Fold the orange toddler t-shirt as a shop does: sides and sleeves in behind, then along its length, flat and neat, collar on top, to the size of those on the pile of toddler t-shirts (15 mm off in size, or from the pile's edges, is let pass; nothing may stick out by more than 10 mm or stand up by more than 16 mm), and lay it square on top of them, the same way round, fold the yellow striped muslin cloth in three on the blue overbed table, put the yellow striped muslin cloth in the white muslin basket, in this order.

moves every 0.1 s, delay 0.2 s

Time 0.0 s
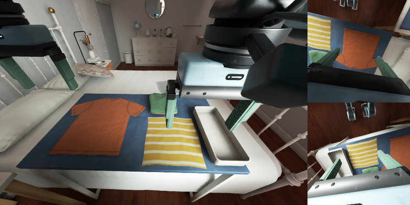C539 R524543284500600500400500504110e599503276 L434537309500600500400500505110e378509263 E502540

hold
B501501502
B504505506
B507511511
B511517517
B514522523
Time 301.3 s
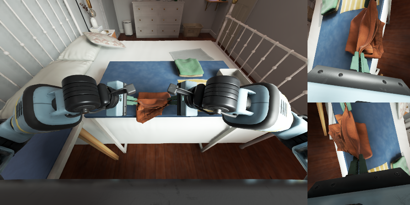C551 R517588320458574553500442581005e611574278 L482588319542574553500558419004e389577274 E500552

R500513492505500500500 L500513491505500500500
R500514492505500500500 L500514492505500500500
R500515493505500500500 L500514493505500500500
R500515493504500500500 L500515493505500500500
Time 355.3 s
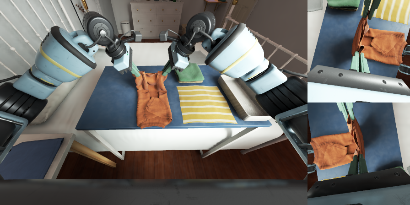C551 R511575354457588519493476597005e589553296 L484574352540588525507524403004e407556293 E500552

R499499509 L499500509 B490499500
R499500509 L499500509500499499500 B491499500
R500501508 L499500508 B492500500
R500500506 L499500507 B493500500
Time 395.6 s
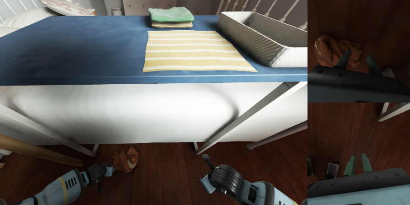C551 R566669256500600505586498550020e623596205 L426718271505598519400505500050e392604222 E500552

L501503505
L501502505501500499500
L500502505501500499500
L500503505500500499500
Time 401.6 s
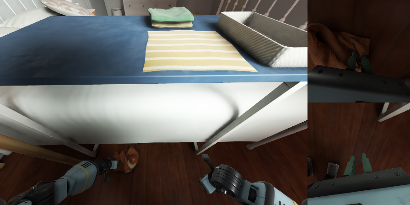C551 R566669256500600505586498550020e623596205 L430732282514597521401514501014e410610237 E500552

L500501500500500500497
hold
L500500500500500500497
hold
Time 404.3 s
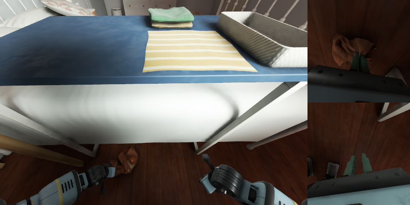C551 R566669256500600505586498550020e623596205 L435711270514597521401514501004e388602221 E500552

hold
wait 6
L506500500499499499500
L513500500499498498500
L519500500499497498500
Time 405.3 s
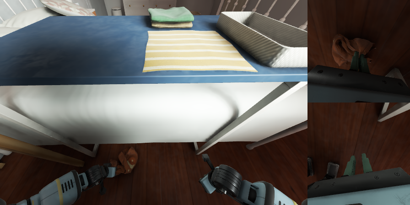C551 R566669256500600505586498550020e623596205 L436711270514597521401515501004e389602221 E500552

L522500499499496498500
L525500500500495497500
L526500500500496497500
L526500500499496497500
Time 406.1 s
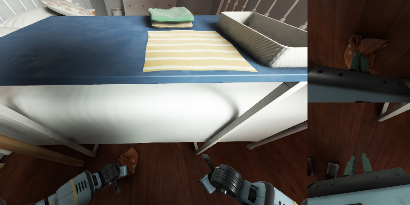C551 R566669256500600505586498550020e623596205 L456711270520596520403523489004e399609220 E500552

hold
hold
hold
hold
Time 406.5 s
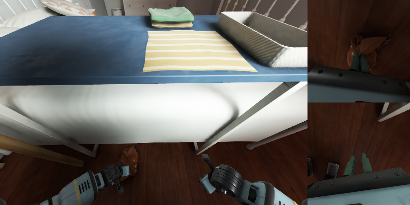C551 R566669256500600505586498550020e623596205 L458711270521596521404523488004e400610220 E500552

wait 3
R500497500e499497498 L500497500e501497499
R500492500501500500500e499493497 L500492501e500492500
R500487501e499489497 L500487501e500487501
R500483501e498485497 L500483501e500482501
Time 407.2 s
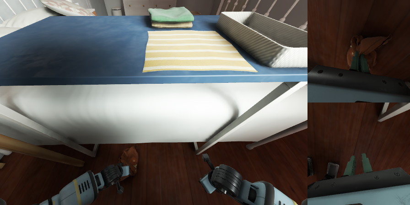C551 R566669257500600505586498550020e623595204 L458711270521596521404523488004e400609220 E500552

R500479500e498481497 L500479500e500478501
R500476500e499479497 L500475501e499476501
R500474501e499479498 L500473501e498475500
R500476501e498479498 L500476501e500476500
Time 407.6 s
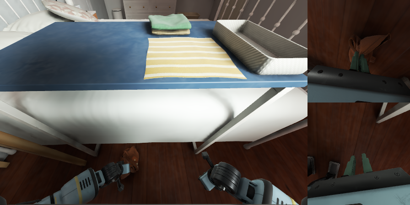C551 R566669260500600506586497550020e622596206 L457710273520596521404523488004e400608223 E500552

R500479500e498479498 L500480501e502477500
R500481500e498480498 L501480501501500500500e503477501
R500480500e498479498 L501479500e502477500
R500480500e498479498 L499481500500500500500e503477500
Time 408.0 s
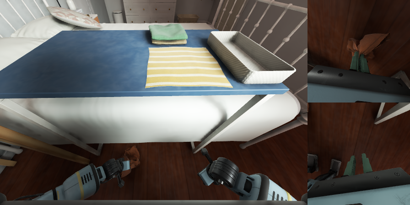C551 R566669264500600506586497550020e621597209 L457711278521596521404523488004e400609227 E500552

R500480500e498479498 L499480500e503477500
R500479500e498479498 L500478500e502476501
R500480500e498479498 L500479500e503477501
R500480500e498479498 L500480500e503477500
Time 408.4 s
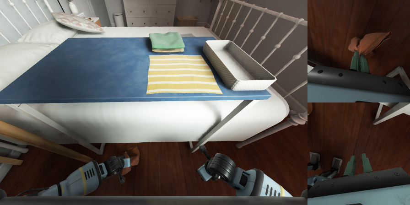C551 R566671268500600506586497550020e620599212 L457712282521595522404523488004e401609231 E500552

R500480500e498479498 L501480500e503477500
R500479500e499479499 L501479500e502477500
R499480500e499480499 L500480500e502478500
R500480500e499480499 L499480499e501478500
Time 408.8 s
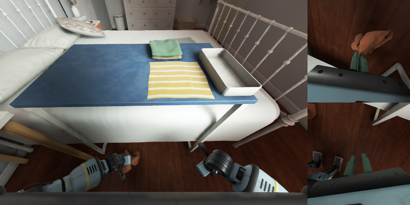C551 R566673272500600506586497550020e620601215 L458714285521595522404524488004e402610235 E500552

R500481500e499480498 L500481499e502479501
R500481500e499480499 L500481500e502479501
R500481500e500480499 L500480500e501479501
R500480500e500480499 L500480500e501479500
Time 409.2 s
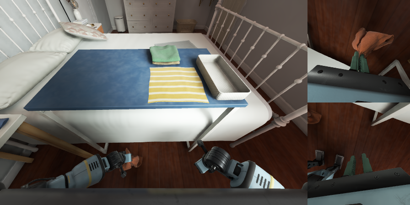C551 R566674275500600506586497551020e619602218 L457715288520596521404523488004e403610238 E500552

R500479500e500480499 L500480500e501479500
R500480499e500480499 L500480500e500479501
R500480499e500480500 L500480500e499479501
R500480500e500481500 L500480500e500479501
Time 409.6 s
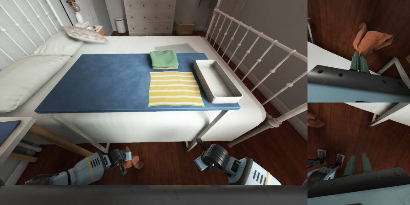C551 R566674277500600506586497551020e619602220 L457716291521595521404523488004e403610241 E500552

R500480500e500481500 L500480499e500479500
R500482500e500481500 L500482499e501480500
R500486499e499482500 L500486499499500500500e504481501
R500490499e499486500 L500490498e504486501
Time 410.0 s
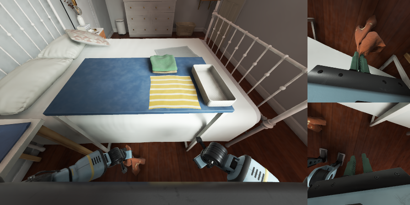C551 R566674279500600506586497551020e619603223 L457716293520595521404523488004e403610244 E500552

R500495499e499493500 L500495498e501492501
hold
hold
hold
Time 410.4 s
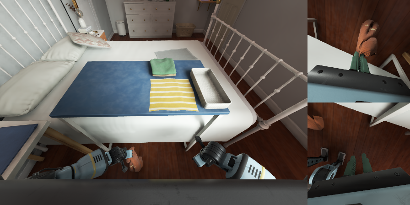C551 R566676280500600505586497551020e619604224 L457718294520596520404523488004e405612246 E500552

hold
hold
hold
hold
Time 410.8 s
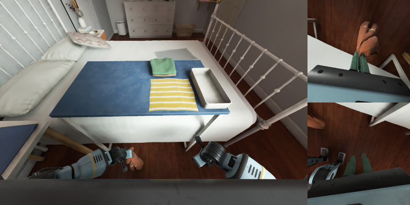C551 R566676280500600505586497551020e619604224 L457718294521596521404523488004e404612246 E500552

hold
hold
hold
hold
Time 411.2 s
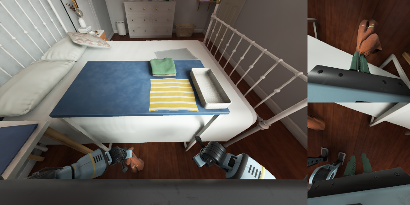C551 R566676280500600506586497550020e619604224 L457718294521596521404523488004e404612246 E500552

hold
hold
hold
hold
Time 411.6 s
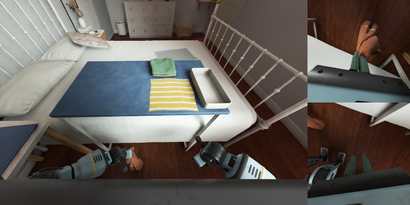C551 R566676280500600506586497551020e619604224 L457718294521596521404523488004e404612246 E500552

hold
hold
hold
hold
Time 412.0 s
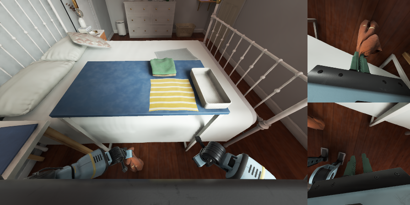C551 R566676280500600506586497551020e619604224 L457718294521596521404523488004e404612246 E500552

hold
hold
hold
hold
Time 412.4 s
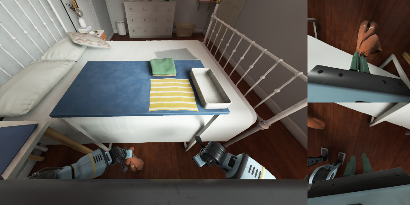C551 R566676280500600506586497551020e619604224 L457718294521596521404523488004e404612246 E500552

hold
hold
hold
hold
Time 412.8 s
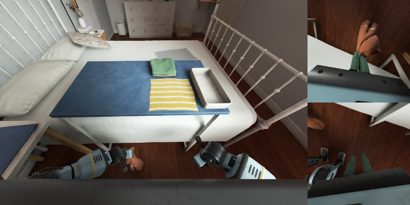C551 R566676280500600506586497551020e619604224 L457718294521596521404523488004e404612246 E500552

hold
hold
hold
hold
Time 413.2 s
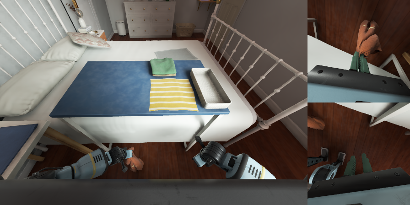C551 R566676280500600506586497551020e619604224 L457718294521596521404523488004e404612246 E500552

hold
hold
hold
hold
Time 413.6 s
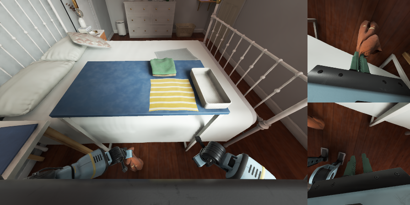C551 R566676280500600506586497551020e619604224 L457718294521596521404523488004e404612246 E500552

hold
hold
hold
hold
hold
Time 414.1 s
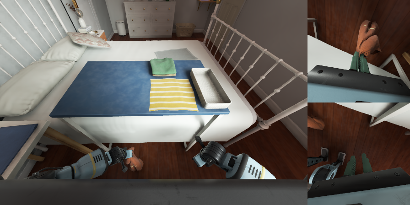C551 R566676280500600506586497551020e619604224 L457718294521596521404523488004e404612246 E500552

hold
hold
hold
hold
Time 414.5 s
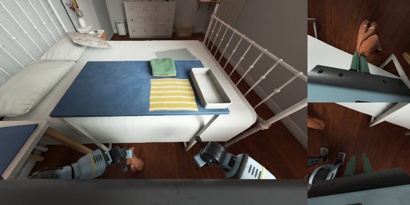C551 R566676280500600506586497551020e619604224 L457718294521596521404523488004e404612246 E500552

hold
R500496500500499501540 L502493500499498500500
R499491501501497501500 L505486499498497500500
R499488502503495501500 L507482499498496501500
R499487502503495501500 L507480500498495501500
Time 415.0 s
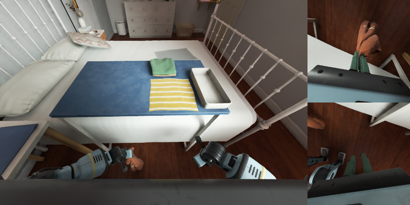C551 R566675281499600506586498551028e620603224 L458716294520596520404523486004e403611245 E500552

R499486502503494501500 L508478500497495501500
R499484503503494501500 L509475500497495501500
R498483503503493502500 L510473500496494501500
R498482503504493502500 L510472500496494501500
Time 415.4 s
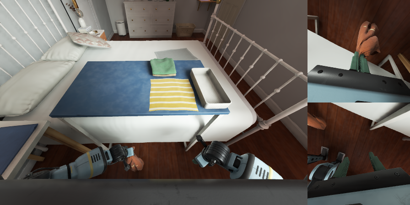C551 R565669281497599510581496558060e623600224 L461707294517597518405521478004e400610246 E500552

R497481503504492502500 L510470500496493501500
R498479503504491502500 L510468499496493502500
R497478504505491502500 L511466499496492502500
R497477504505491502500 L511464500495492502500
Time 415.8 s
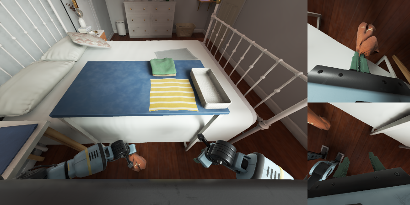C551 R564661283493599515574495567060e627596225 L465694294514598514407518468004e399608247 E500552

R497476505505491502500 L510462500495492501500
R496475505505491502500 L510461500495491501500
R496474505505490503500 L508460500495491500500
R496473505505489504500 L508459500495490498500e501497506
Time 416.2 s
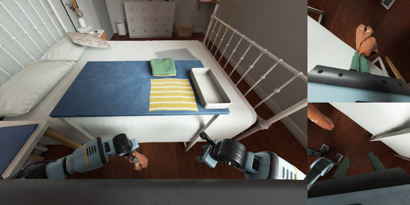C551 R563650284487597521564492576060e631591226 L470678293511599509411513456004e399606251 E500552

R495473505505490505500 L507458500496489497500e499497504
R494472505504490506500 L507457500496489495500e498496505
R494471506503490506500 L506456501497489495500e498496505
R494471506503490506500 L506456501496488495500
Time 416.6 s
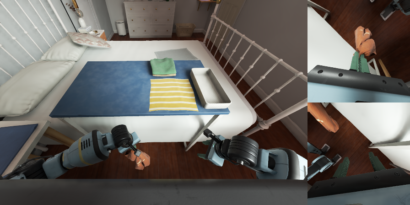C551 R561638286478594526553489584060e636583227 L473659294513599504420513441004e398604254 E500552

R494471506503490507500 L506456501496488494500
R493471506503490507500 L506455501496488494500
R492471507503490507500 L505454501496488494500
R492471506503490507500 L505455501496489494500e500490514
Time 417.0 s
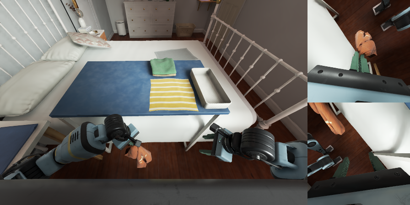C551 R558626289465590526540490591060e640575229 L475640294521598502433516427004e398602257 E500552

R492471506503490507500 L505455501497489494500e496483519
R492471506504490507500 L505455501497488495500e493477522
R491471506504490507500 L505455502496488494500e492473523
R491472505503490507500 L505456502496489494500e493474520
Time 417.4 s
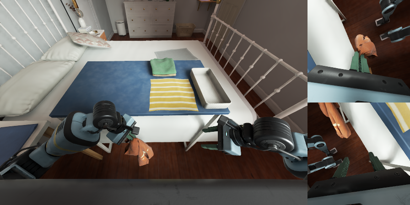C551 R555613291452585523527489596060e642570231 L478620294529596501448517416004e397595264 E500552

R491473505501492507500 L504457502496490493500e495478516
R491473505501494508500 L504458502497491492500e493477514
R490474504500495509500 L504460502497492492500e494480512
R489475504500495509500 L504460502497492492500e499485510
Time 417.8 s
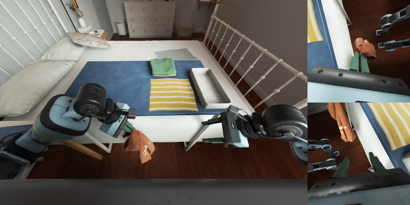C551 R551601294441578519516488598060e641569234 L479601295538592501464516408004e394585272 E500552

R489476504500495508500 L505462502496492492500
R490477504499496508500 L504463502497493493500
R490478503499496508500 L503465503497493493500
R490479503500496507500 L503467503497493493500
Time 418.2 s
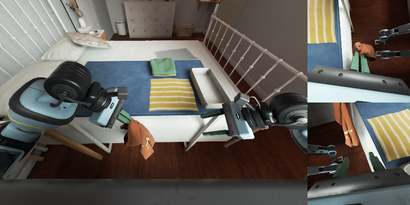C551 R546590295430570515510489599060e640571238 L481584296549587502477514404004e394579276 E500552

R490480503500496507500 L503469502498494494500
R491482503500496506500 L503470502498494494500
R491483503500497506500 L503472502498494495500
R491484503500497506500 L502474502498495495500
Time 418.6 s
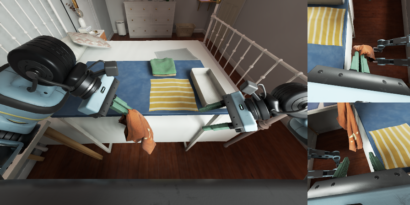C551 R542581297422562510505491599060e637574242 L482569297556583504488513402003e395574280 E500552

R492486502499497505500 L502477502498495495500
R493487501500498504500 L502479502498496496500
R494489502500498504500 L501482502499496496500
R495490502500498504500 L501484502499497497500
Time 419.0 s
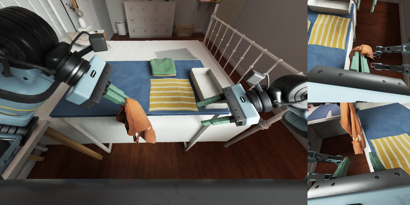C551 R539574298417556506501492600060e634576247 L483558298562578506497510401003e397569283 E500552

R497494501 L501491501499498498500
R499498500
hold
hold
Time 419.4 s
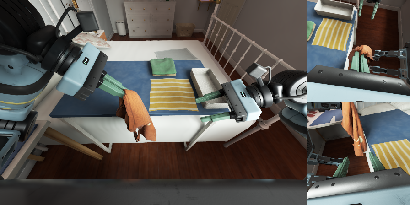C551 R537571298415553504500492600060e633577248 L484553299564576507501509400003e397568284 E500552

hold
hold
hold
hold
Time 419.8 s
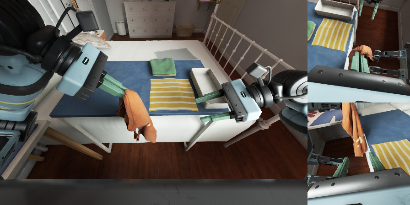C551 R537571298415553504500492600060e633577248 L484553299565576507501509400003e397568284 E500552

hold
hold
hold
hold
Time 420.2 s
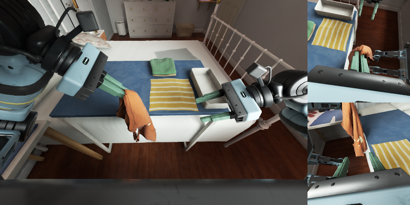C551 R537571298415553504500492600060e633577248 L484553299564576507501509400003e397568284 E500552

hold
hold
hold
hold
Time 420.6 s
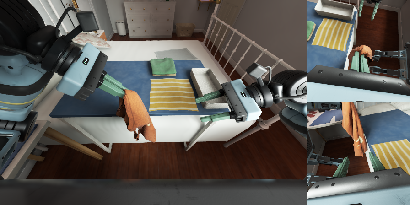C551 R537571298415553504500492600060e633577248 L484553299564576507501509400003e397568284 E500552

hold
hold
hold
hold
